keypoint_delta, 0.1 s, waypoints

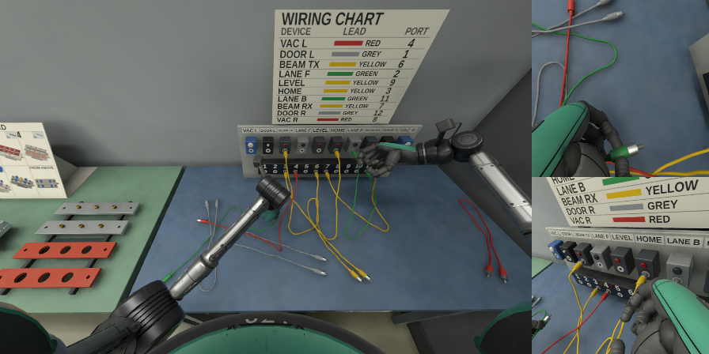R 294 373 396, -72 66 -22, -25 6 97, 12, tips 17 28 106, 17 66 108, 6 44 74, -10 41 66, -21 39 59. L 47 501 367, 57 63 52, 73 -69 3, 2, tips 18 -34 106, 18 -57 108, 7 -45 63, -10 -44 56, -22 -42 51. Base. Head 0 45. Camera 595, 0 72 70, 100 0 0

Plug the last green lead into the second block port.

R500500501500500495498500504t499499501i500501500m500500500r500500500l500500499 L501511580496503500503497500t502483490i504517488m500500500r500500500l500500500 B500500500 E500499
